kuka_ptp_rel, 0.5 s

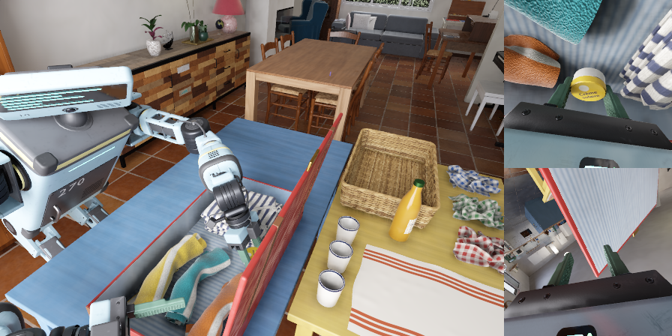R joints 113 49 -59 60 142 -39 -49, 771 -339 282, 73 68 -1, -65 71 26, 57. L joints 129 1 -102 48 84 -68 50, 733 25 49, 40 0 -92, 0 100 0, 56. Torso joints 287. Base. Camera 967 -540 740, -35 77 -54, 90 44 4

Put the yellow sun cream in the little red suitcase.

L: PTP_REL {A1 -1.00, A2 0.09, A3 -0.17, A4 0.01, A5 -0.70, A6 0.78, A7 0.25}
L: GRIP(52.9)
